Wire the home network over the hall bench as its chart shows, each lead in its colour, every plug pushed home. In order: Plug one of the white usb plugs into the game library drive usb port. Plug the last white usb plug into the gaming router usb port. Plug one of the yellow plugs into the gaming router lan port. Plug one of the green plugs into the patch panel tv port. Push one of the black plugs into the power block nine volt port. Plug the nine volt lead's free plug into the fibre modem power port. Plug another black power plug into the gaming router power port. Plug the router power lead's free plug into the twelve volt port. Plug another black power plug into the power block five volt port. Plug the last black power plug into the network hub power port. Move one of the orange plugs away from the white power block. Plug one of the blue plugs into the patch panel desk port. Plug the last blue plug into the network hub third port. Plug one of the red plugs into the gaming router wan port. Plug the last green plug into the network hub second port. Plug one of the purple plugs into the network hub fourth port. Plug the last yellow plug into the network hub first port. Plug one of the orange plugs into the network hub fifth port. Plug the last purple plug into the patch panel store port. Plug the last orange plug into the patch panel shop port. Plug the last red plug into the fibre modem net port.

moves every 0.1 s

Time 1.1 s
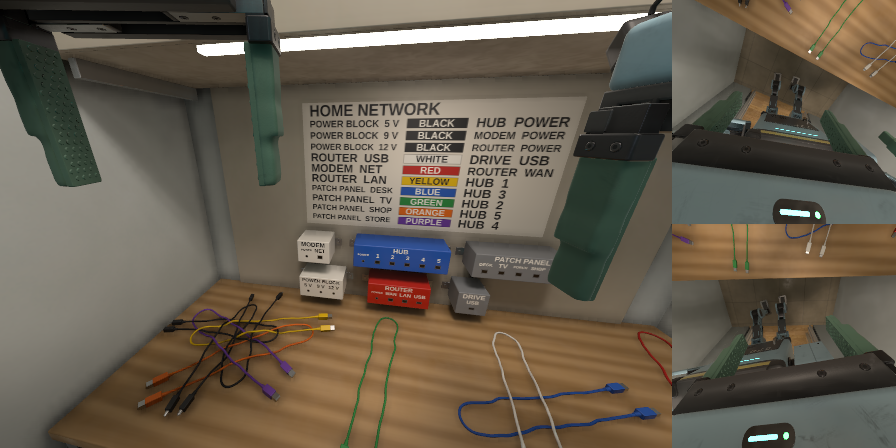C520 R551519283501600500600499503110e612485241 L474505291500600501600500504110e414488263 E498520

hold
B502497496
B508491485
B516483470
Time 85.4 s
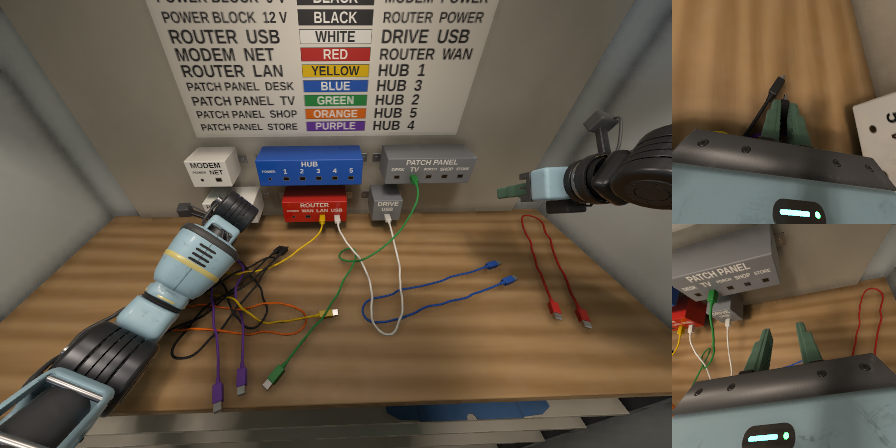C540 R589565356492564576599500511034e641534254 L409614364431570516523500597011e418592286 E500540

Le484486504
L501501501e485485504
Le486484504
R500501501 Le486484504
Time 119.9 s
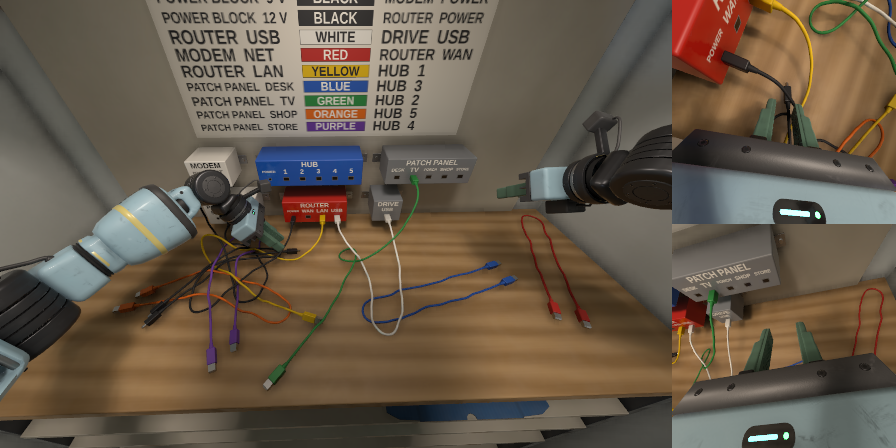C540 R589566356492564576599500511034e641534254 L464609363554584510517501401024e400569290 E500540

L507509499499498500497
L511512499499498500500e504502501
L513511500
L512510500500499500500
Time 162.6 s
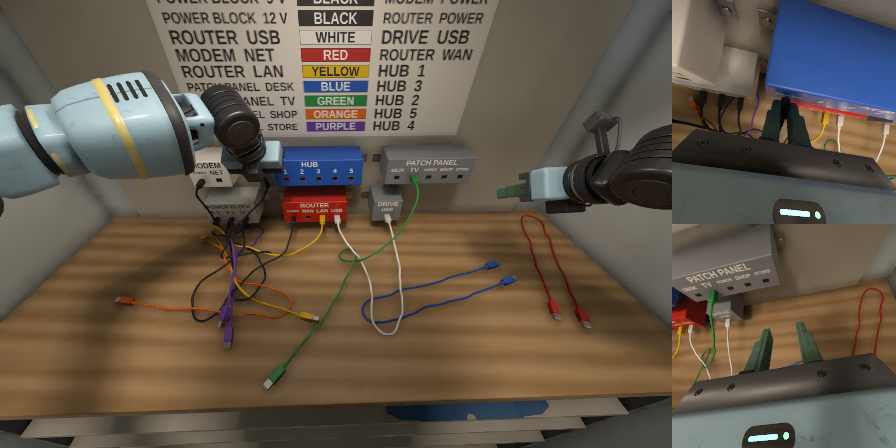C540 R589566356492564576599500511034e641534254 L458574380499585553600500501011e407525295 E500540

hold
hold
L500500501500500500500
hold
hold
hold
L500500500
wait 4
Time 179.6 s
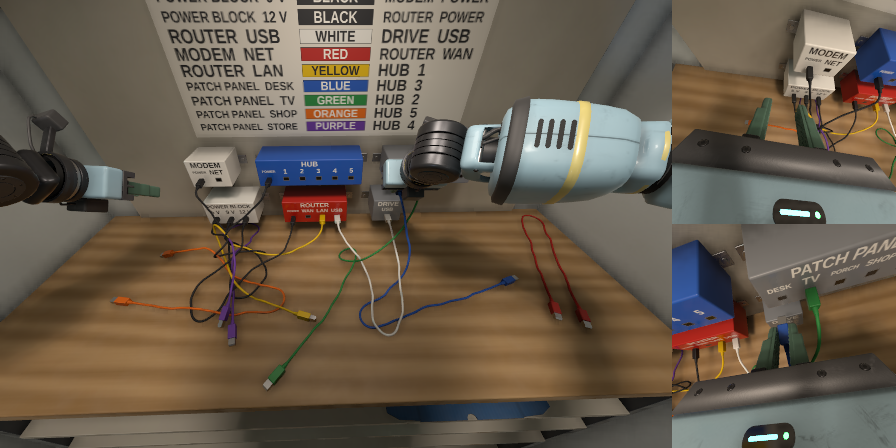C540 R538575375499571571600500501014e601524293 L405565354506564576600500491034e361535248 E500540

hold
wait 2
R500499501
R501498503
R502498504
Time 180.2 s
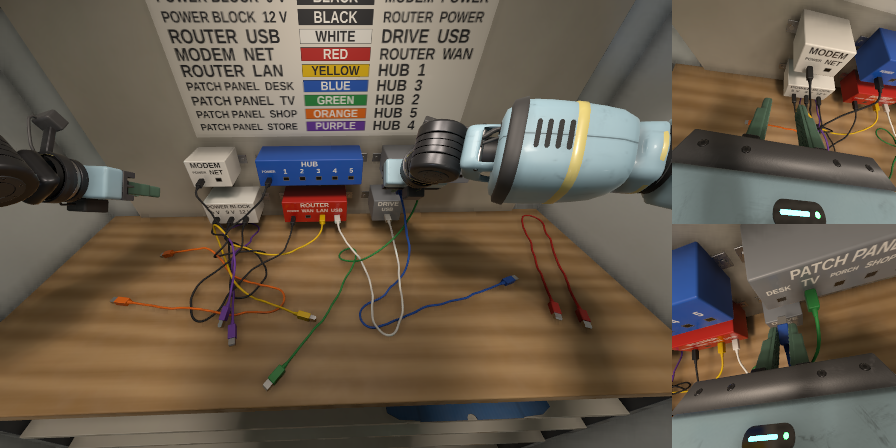C540 R538574375500571571600500500014e601524293 L405565354506564576600500491034e361535248 E500540

R502498504
R502498505
R502498505
R502499505500499500500
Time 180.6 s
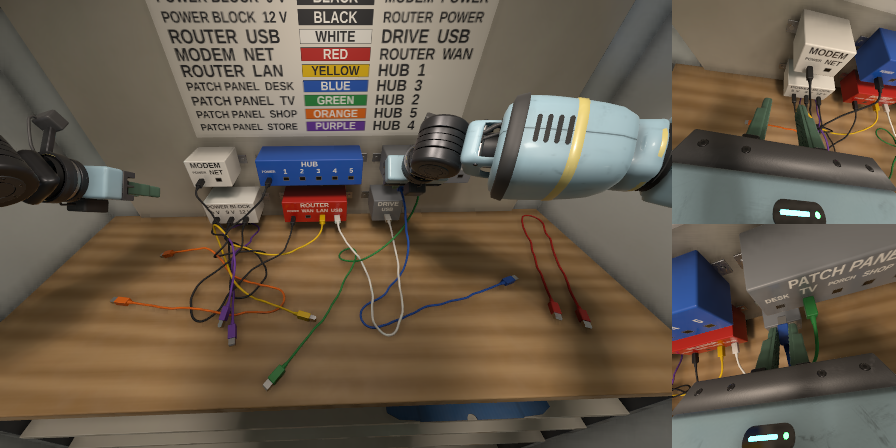C540 R539574377500571571600500500014e601524293 L405565354506564576600500491034e361535248 E500540

R501499505
R501499505
R500500505
R500500506
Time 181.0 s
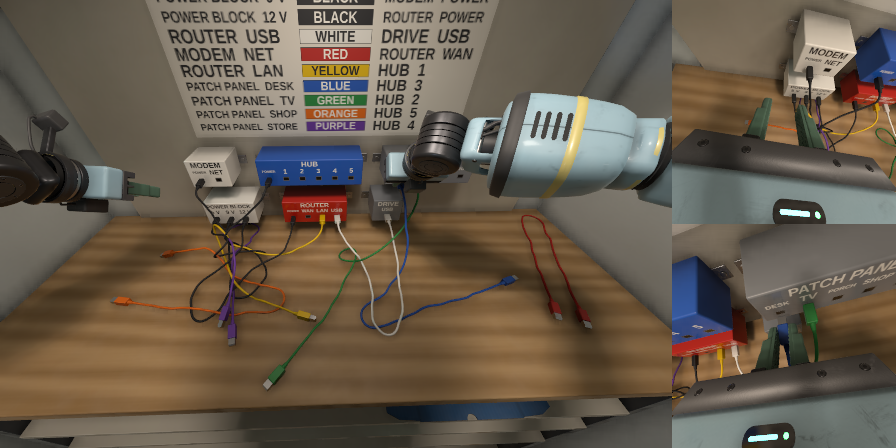C540 R539573380499571571600500501014e600524294 L405565354506564576600500491034e361535248 E500540

R500500506
R500500505
R500500505
R500500506
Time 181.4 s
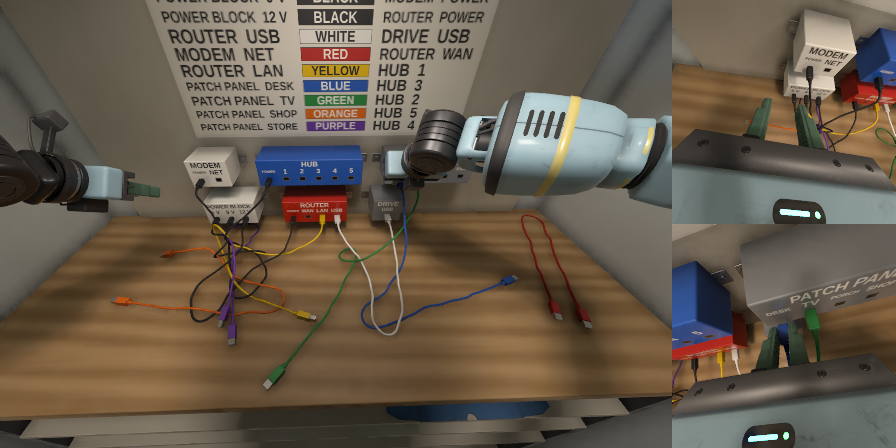C540 R539573382499571571600500501014e599525295 L405565354506564576600500491034e361535248 E500540

R500500507
R500500508
R500500508
R500500509
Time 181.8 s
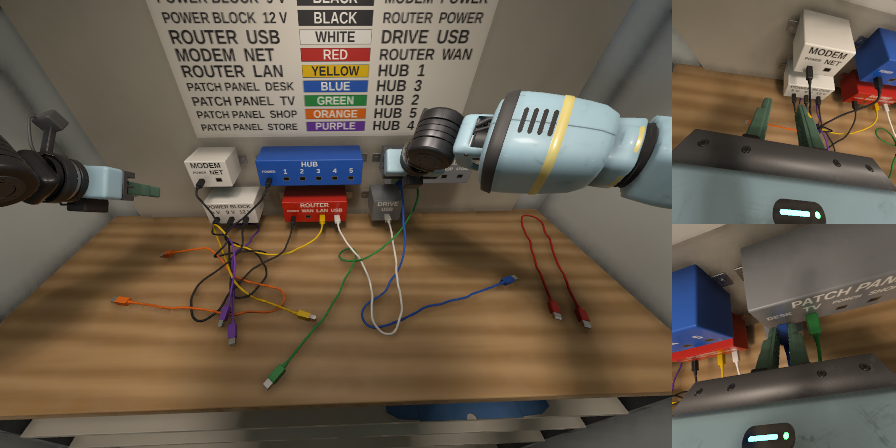C540 R539573384499571570600500501014e598525296 L405565354506564576600500491034e361535248 E500540

R501500511
R501500512
R500501501500500500500
R500500502501500500500
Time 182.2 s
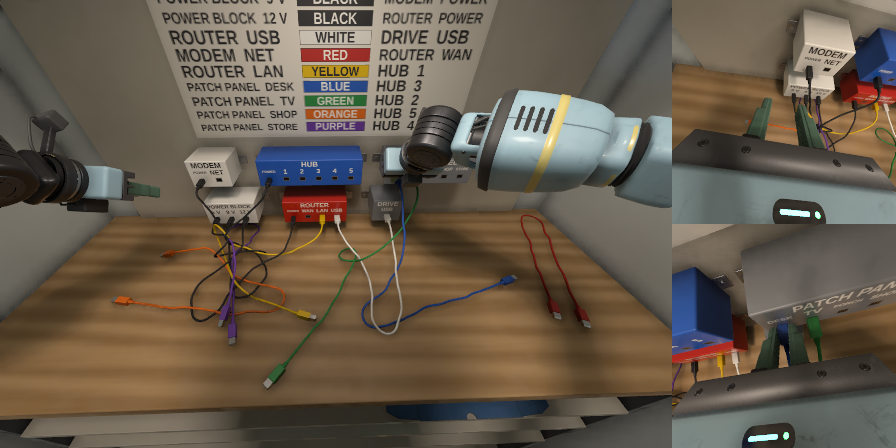C540 R539573385499572570600500502014e597526296 L405565354506564576600500491034e361535248 E500540

hold
R500500502
hold
hold
R500500501500500500500
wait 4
R500500500
hold
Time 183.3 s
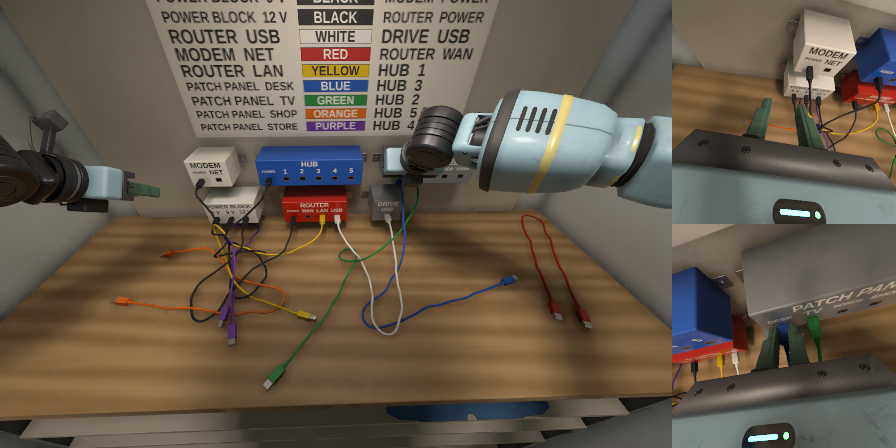C540 R539573384499571570600500502014e597526296 L405565354506564576600500491034e361535248 E500540

hold
hold
R500500500500500500512
hold
hold
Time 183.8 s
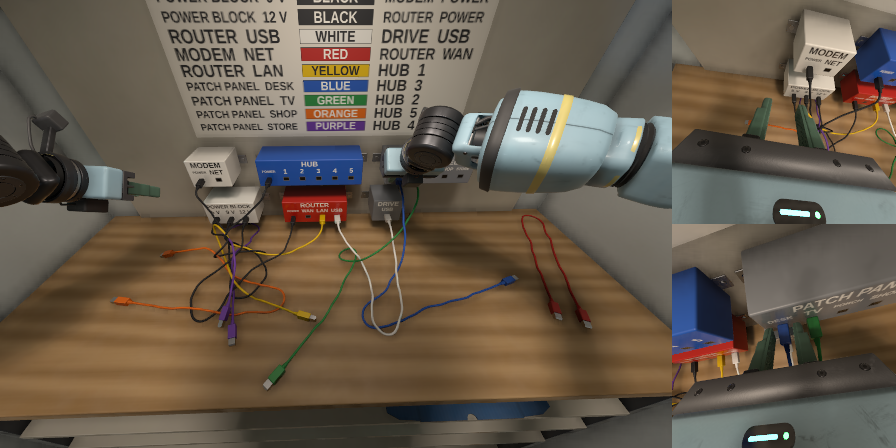C540 R539573384499571570600500502026e598526295 L405565354506564576600500491034e361535248 E500540

hold
R500498498
R500491492501501500500
R502483483
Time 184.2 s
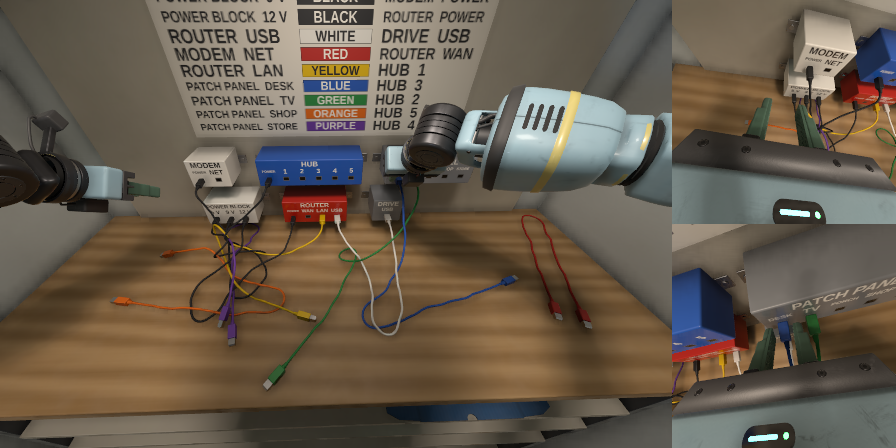C540 R539571382500571571600500501026e598525295 L405565354506564576600500491034e361535248 E500540

R507477472501504500500
R516480465500510500507
R530492464500519500500e517488486
R543505466499526500470e517493487
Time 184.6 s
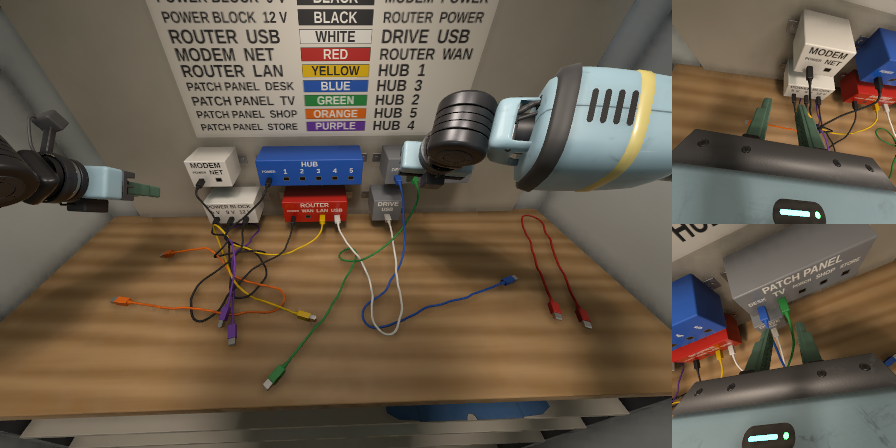C540 R549565368513570570598500481033e606519289 L405565354506564576600500491034e361535248 E500540

R549509467499529500500e516496488
R550508467499531500500e514499490
R550511466500531499500e513501491
R548519467499530499500e513504492
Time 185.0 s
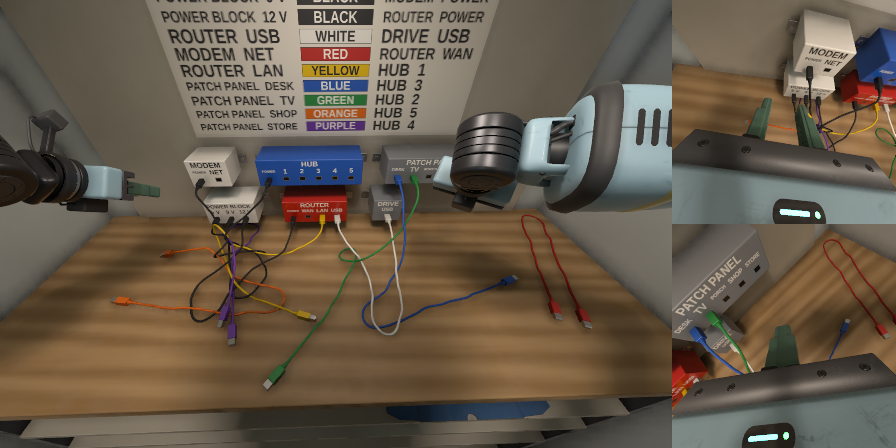C540 R570569353542570558581500441000e613519285 L405565354506564576600500491034e361535248 E500540

R544528469499528500500
R540537472499526500500
R534545475500522499500
R529548479500519499500e507523501
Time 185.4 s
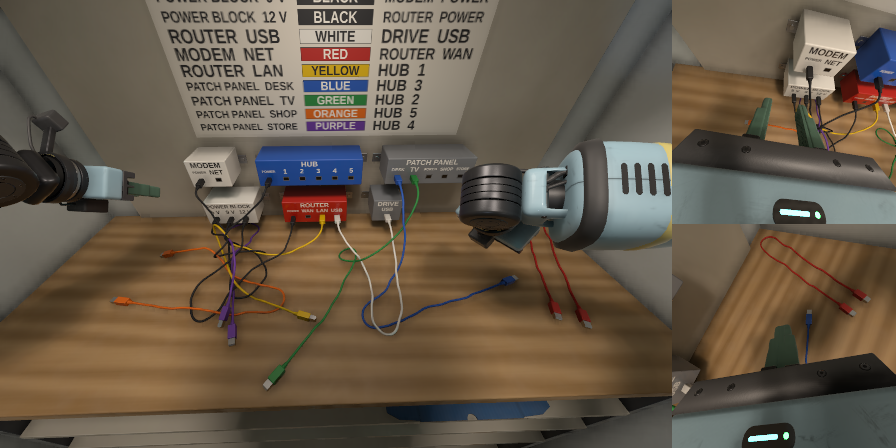C540 R584583343557570542558500419000e618526283 L405565354506564576600500491034e361535248 E500540

R527551482499517500500e506523501
R526548486500514500500e504522501
R524542491500510500500
R521532497500506500534
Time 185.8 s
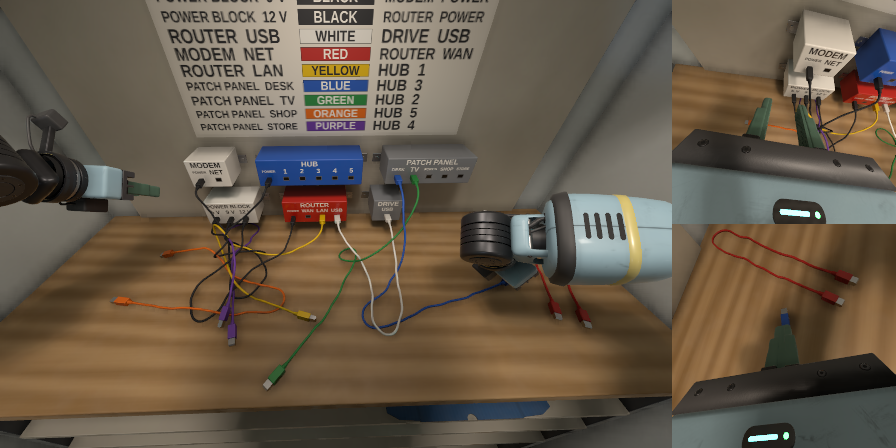C540 R597605337565570528539500408000e620535283 L405565354506564576600500491034e361535248 E500540

R518524502
R513515504500501500500
R506507503
R502502501
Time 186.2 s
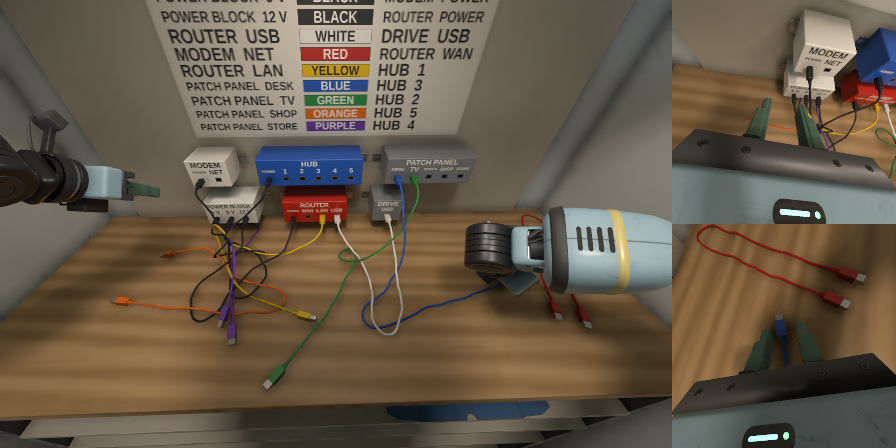C540 R601610338566570527538500407034e622539282 L405565354506564576600500491034e361535248 E500540

hold
hold
hold
R503506504500501500500
R507511508500503501500
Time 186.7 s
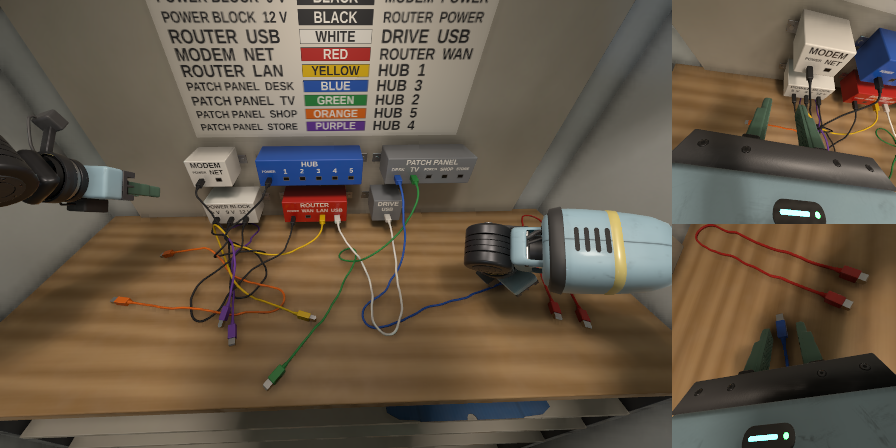C540 R602612339566570526537500407034e621540282 L405565354506564576600500491034e361535248 E500540

R508513508500503501500
R506512505
R503510502
R502507501500500500500e498500502
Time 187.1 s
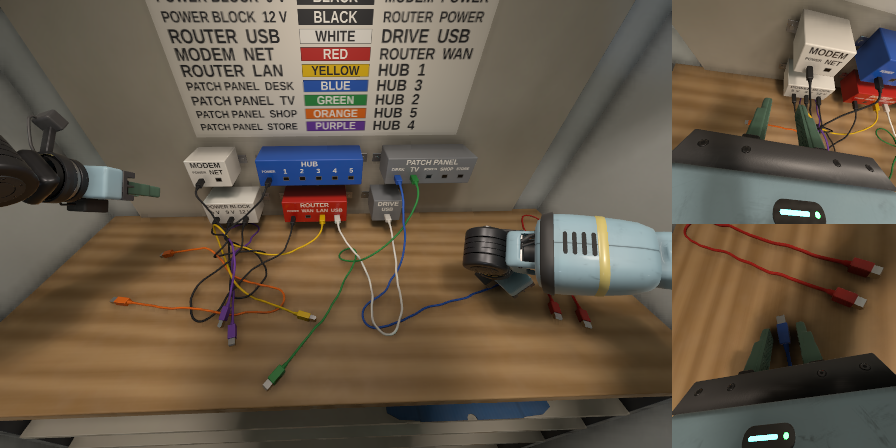C540 R604617341566571525535500406034e621543283 L405565354506564576600500491034e361535248 E500540

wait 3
R500502500
R499501500
hold
hold
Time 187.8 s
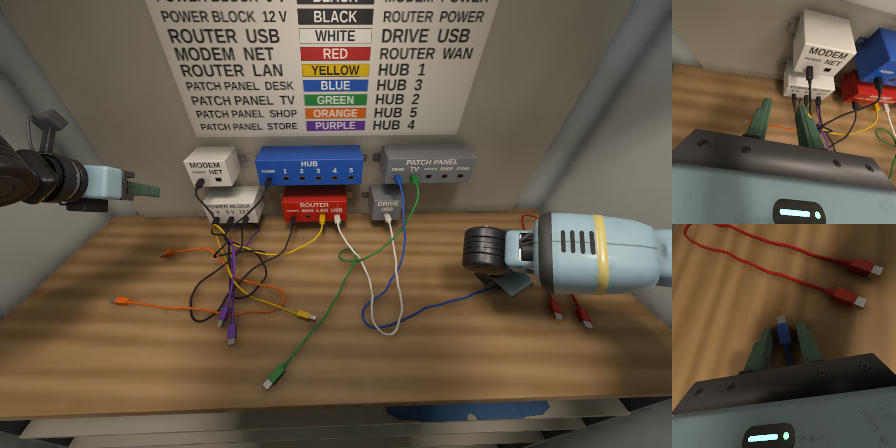C540 R604617341566571524535500406034e620542284 L405565354506564576600500491034e361535248 E500540

R499501500500500500466
R499502500
hold
hold
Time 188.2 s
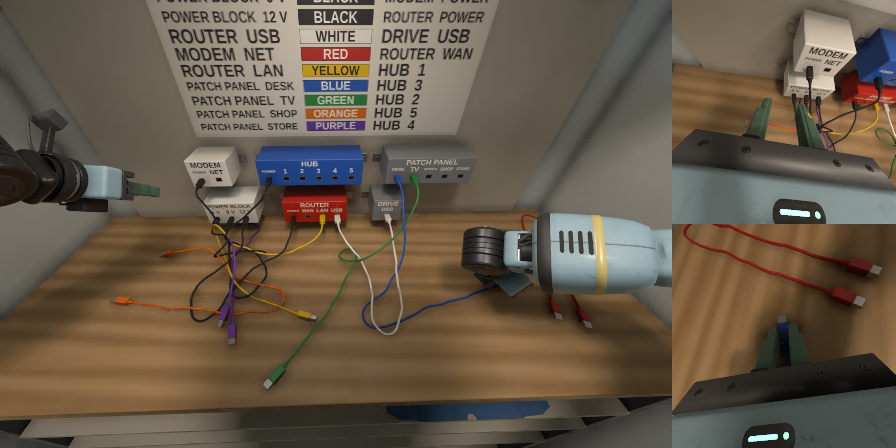C540 R604617341567570524534500406014e620542284 L405565354506564576600500491034e361535248 E500540

hold
hold
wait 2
R495492499
R489481496
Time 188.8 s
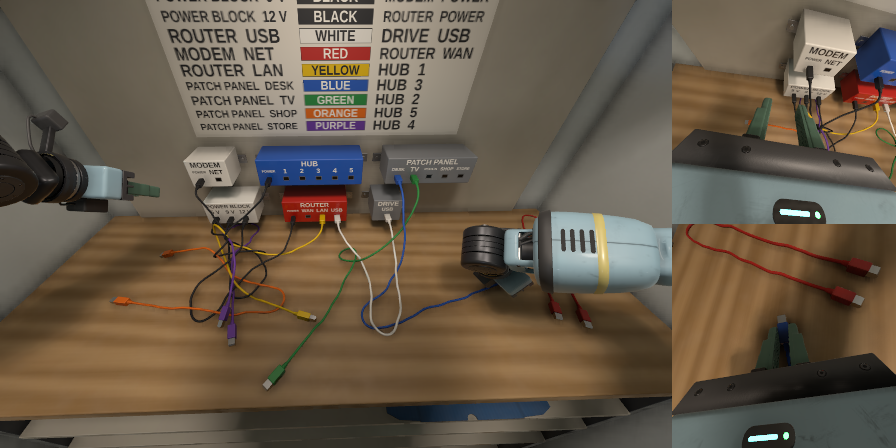C540 R603614340566571525535500406014e620541284 L405565354506564576600500491034e361535248 E500540

R482468493
R476460491e495480502
R468456491500499500500e489477506
R463456492500497500500e486479508
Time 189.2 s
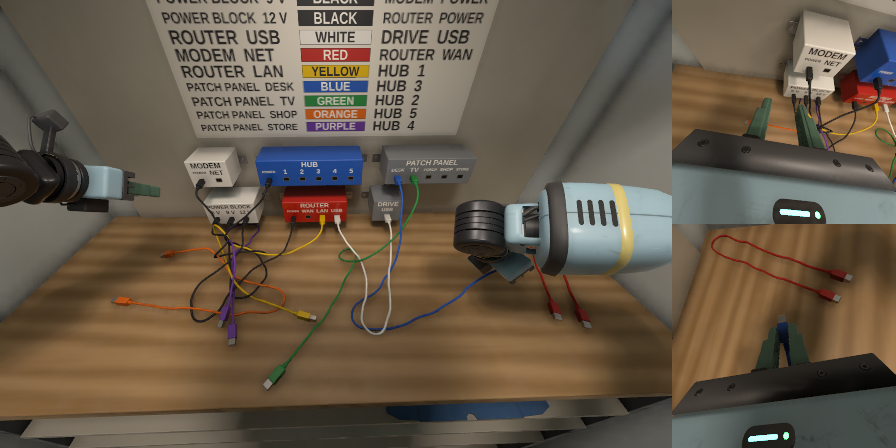C540 R593600338566571525535501406014e618534285 L405565354506564576600500491034e361535248 E500540

R459459498499493500500e482478510
R457459506499489500500e476468510 Le500501500
R455459510500485500500e474466508
R454461513500484500500e475472507
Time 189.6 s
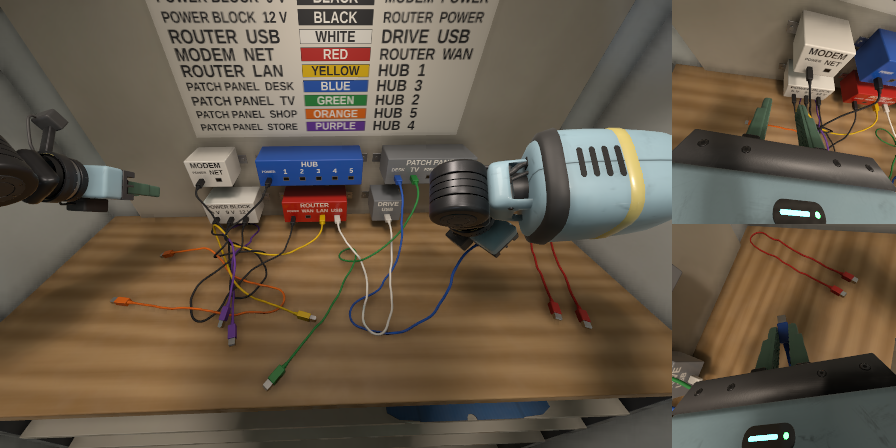C540 R572580339560571537552500415014e609521288 L405565354506564576600500492034e361535248 E500540

R451468514500482500500e474480508
R447474516500480500500
R443483516500479500500
R440490517501479500500e468495512
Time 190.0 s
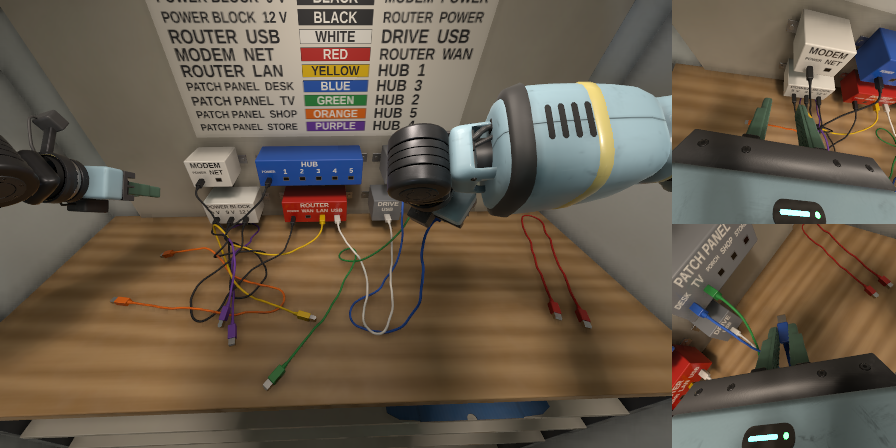C540 R549570346547571552574500433014e596515293 L405565354506564576600500492034e361535248 E500540

R439496517501478501500e467496511
R438497516500477501500e468499510
R438498516500477500500e470507511
R438500516500478500500e470511511
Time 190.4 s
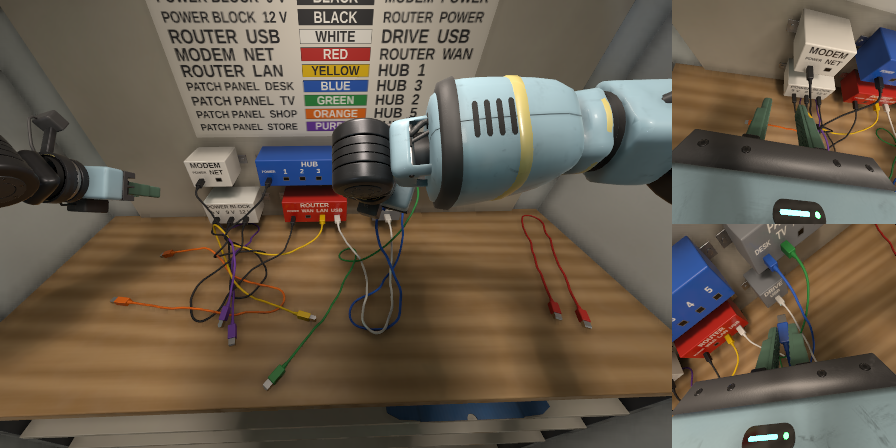C540 R525569352530571564590499457014e582515297 L405565354506564576600500492034e361535248 E500540

R439498516501478501500e470507508
R440495516501478501500e471503505
R445495515500480501500e472504504
R452496516500483501500
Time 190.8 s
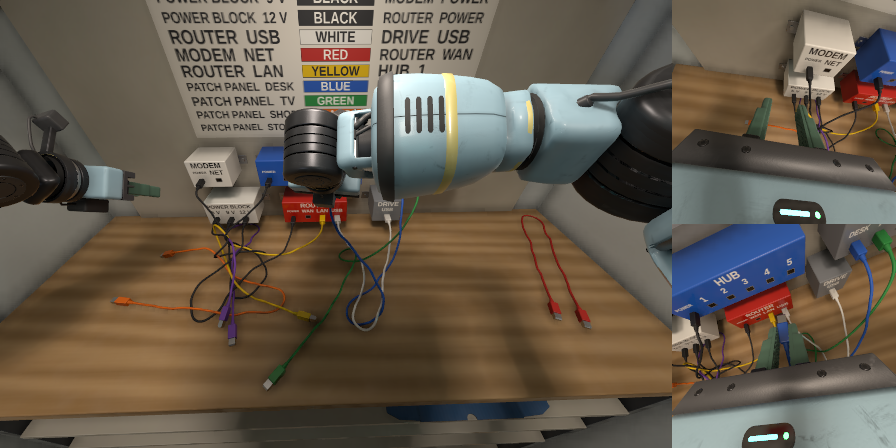C540 R497567359507571570600500490014e569517300 L405565354506564576600500492034e361535248 E500540

R465504521500487500500
R478510525501492500500
R491515525501496501500
R498515522
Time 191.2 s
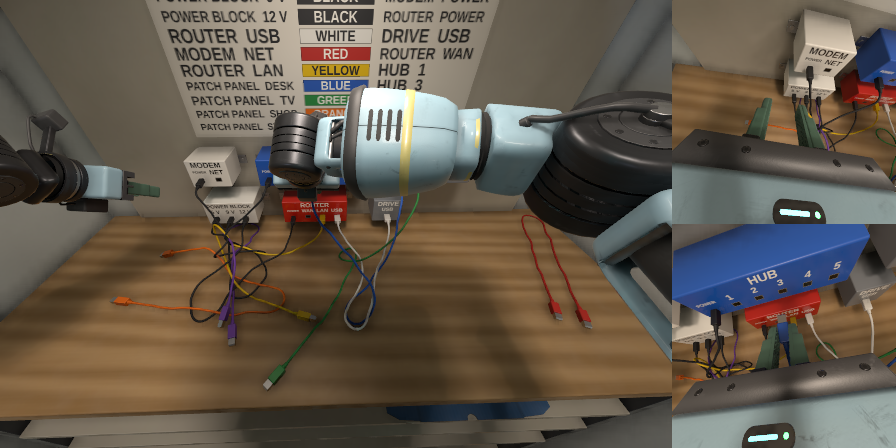C540 R489571369499571571600500501014e561523301 L405565354506564576600500492034e361535248 E500540

R502512517
R501509512
R501504507
hold
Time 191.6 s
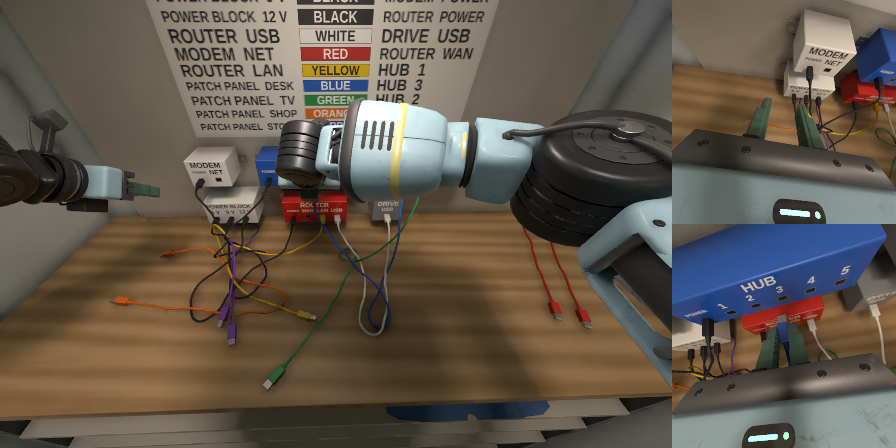C540 R489574373499571571600500501014e559527302 L405565354506564576600500491034e361535248 E500540

hold
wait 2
R500500501
R501499503e499496499
R502498504
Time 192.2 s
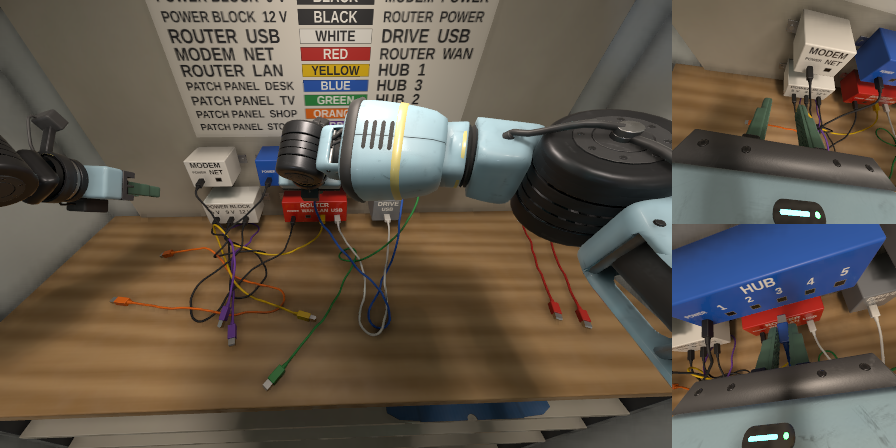C540 R489574374499571571600500501014e559526302 L405565354506564576600500491034e361535248 E500540

R502498504
R502498505499500500500
R502499505
R502499505
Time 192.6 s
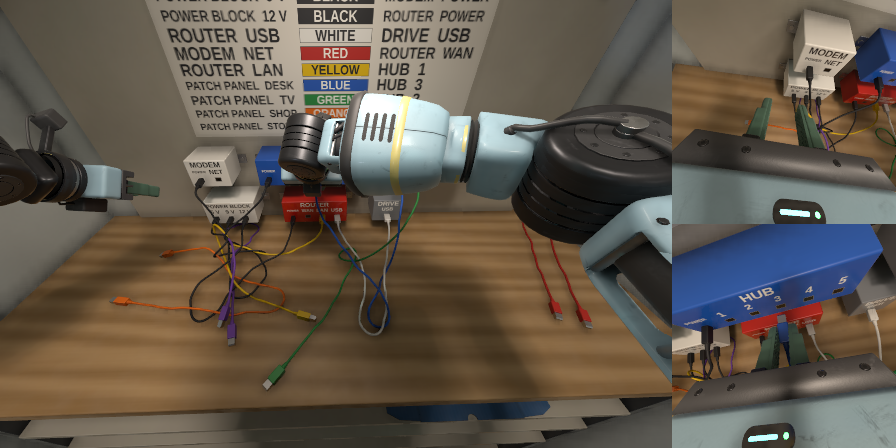C540 R490573376499571570600500501014e559526302 L405565354506564576600500491034e361535248 E500540

R502499505
R501499505
R500500505
R500500506
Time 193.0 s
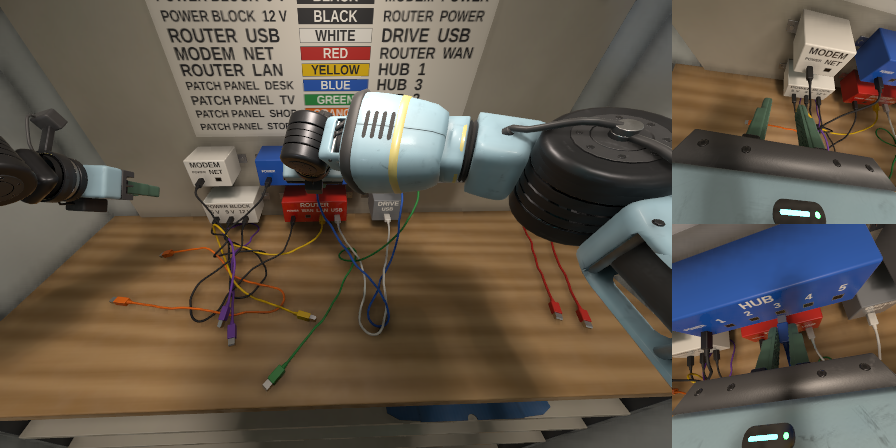C540 R490573378499571570600500501014e558526302 L405565354506564576600500491034e361535248 E500540

R500500506
R500500505
R500500505
R500500506
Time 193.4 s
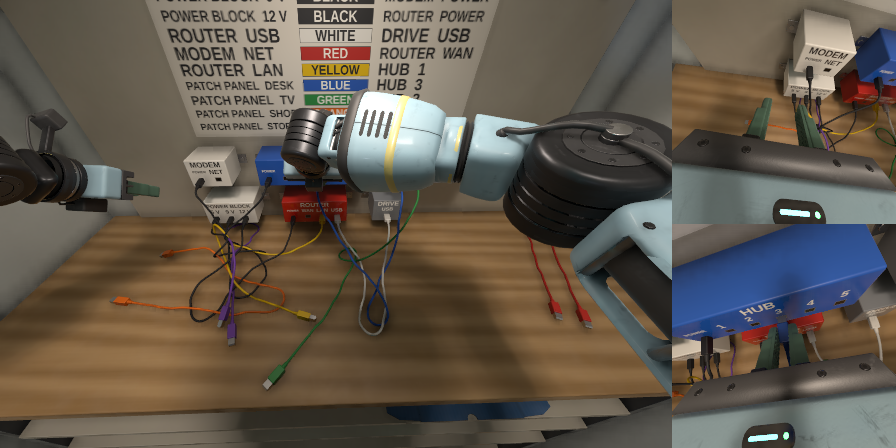C540 R490573380499571570600500501014e557527302 L405565354506564576600500491034e361535248 E500540

R500500508
R500500508
R500500508
R501500510
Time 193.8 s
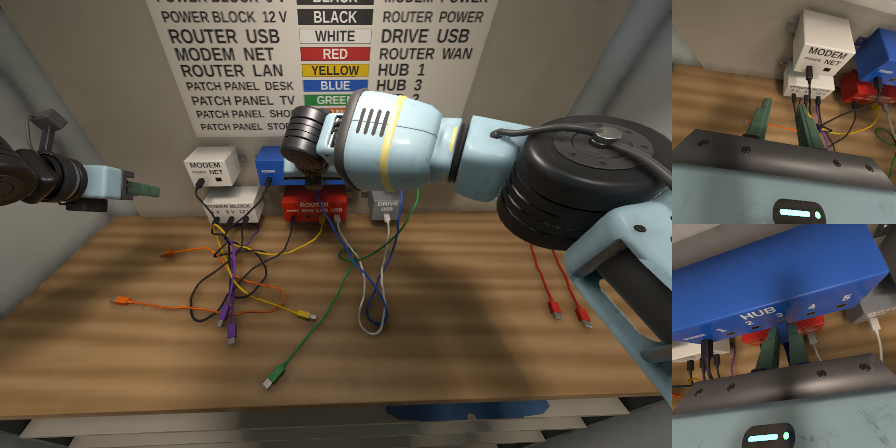C540 R490573382499572569600500501014e555528303 L405565354506564576600500491034e361535248 E500540

R501501512
R501501513502500500500
R500501502500500500500
R500501502501500500500
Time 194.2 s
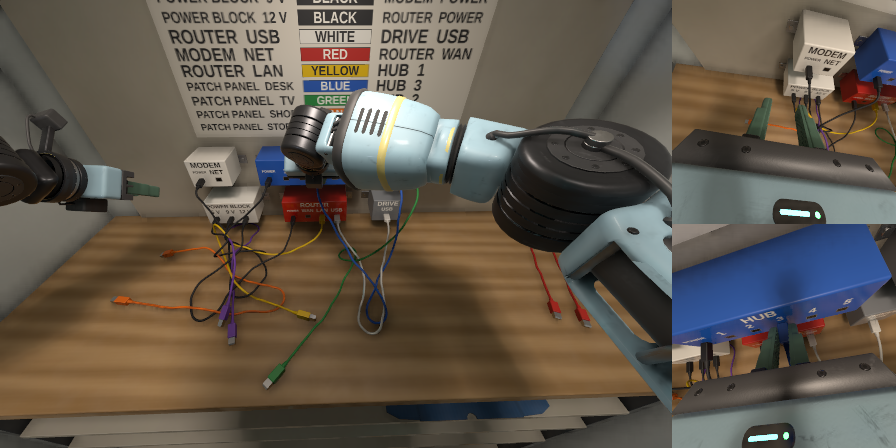C540 R490573383499572569600500501014e555529303 L405565354506564576600500491034e361535248 E500540

hold
hold
hold
hold
R500501501
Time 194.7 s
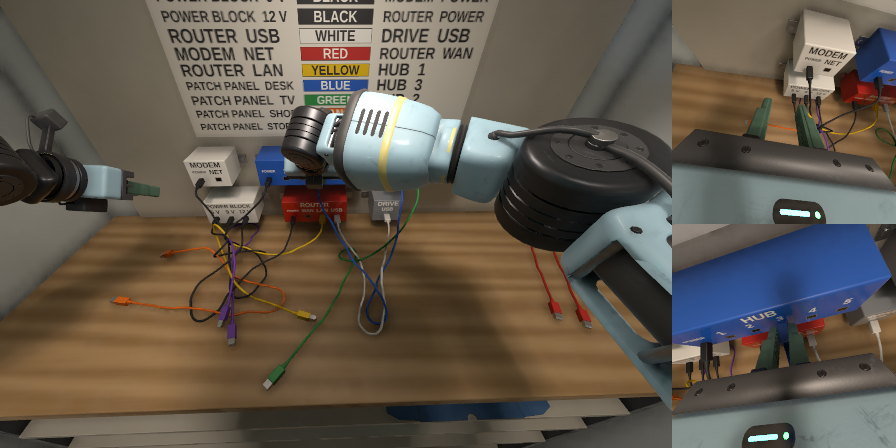C540 R490573382500571570600500501014e555528302 L405565354506564576600500491034e361535248 E500540

hold
hold
hold
R500500500
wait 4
R500500500500500500512
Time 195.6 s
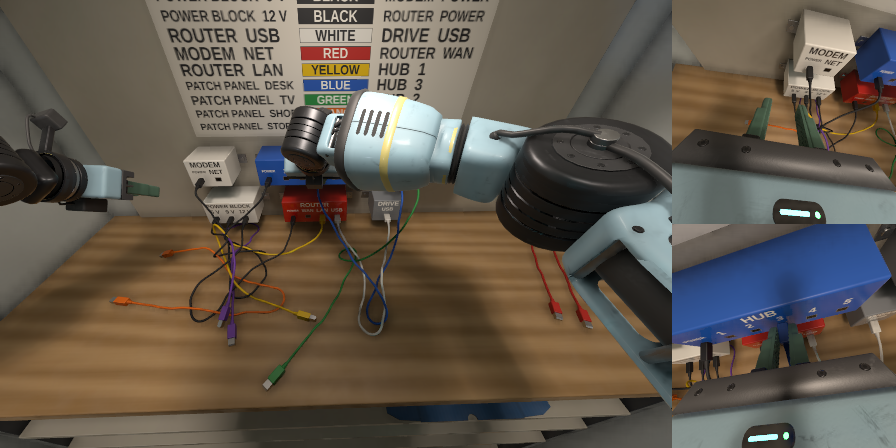C540 R490573382499571570600500501014e556528302 L405565354506564576600500491034e361535248 E500540

hold
hold
hold
R500497497
R500489490
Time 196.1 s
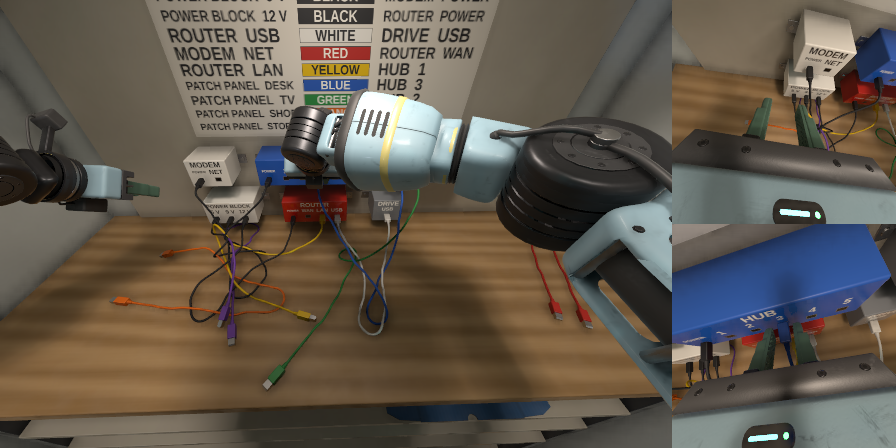C540 R490572381499571570600500501026e556528302 L405565354506564576600500491034e361535248 E500540

R504481481500498500500
R510476472498493500500
R521480469494486500504
R532491473491478499500e559493494
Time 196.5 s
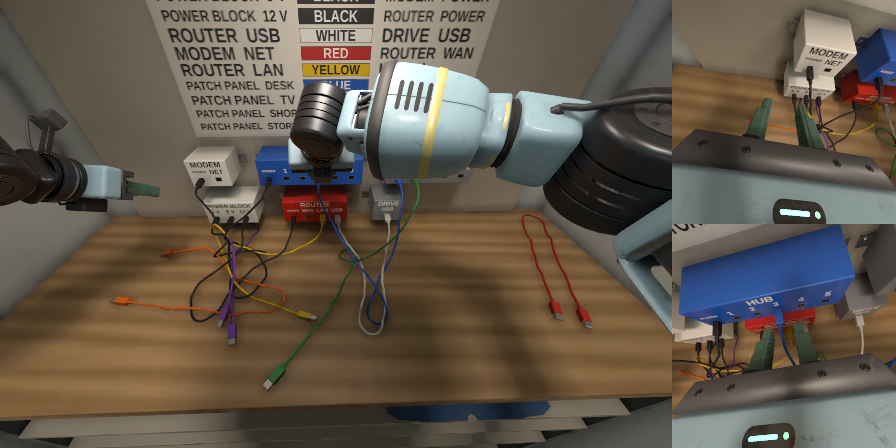C540 R495564371492574567599500512030e569522301 L405565354506564576600500491034e361535248 E500540

R541502478489473497500e563501491
R544507481489471496500e558506489
R544508482489470496504
R545506482491470495500
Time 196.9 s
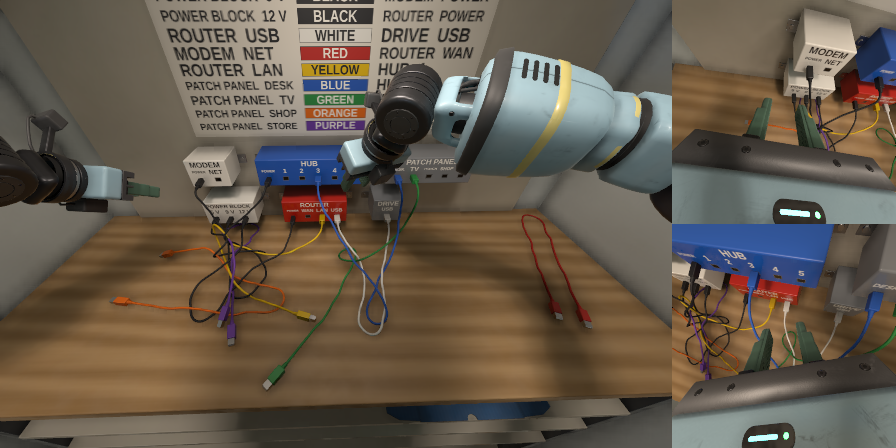C540 R513566362473584547586500550034e594524296 L405565354506564576600500491034e361535248 E500540

R547504482493469495500
R548504481495469495500
R549502481496469496500
R549502481497469497500e530510482
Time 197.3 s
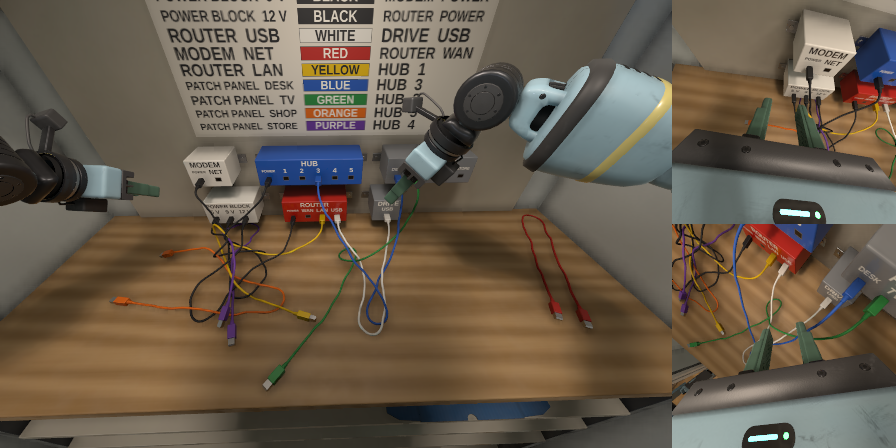C540 R530567355464589528561499580034e610530289 L405565354506564576600500491034e361535248 E500540

R550503482498468497500e526507482
R550505482499468498500
R550507482500469499500
R550513482500469500500
